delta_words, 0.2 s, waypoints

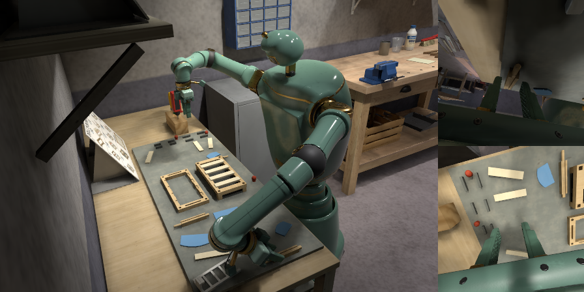R -184 565 1348, 0 100 0, 41 0 -91, 36. L 116 721 650, 66 69 30, -40 -1 92, 32. Base. Camera 763, -3 48 87, 100 7 0

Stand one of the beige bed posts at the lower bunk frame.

R right 0 L right 1 down 11 tipaway 0 B500500500
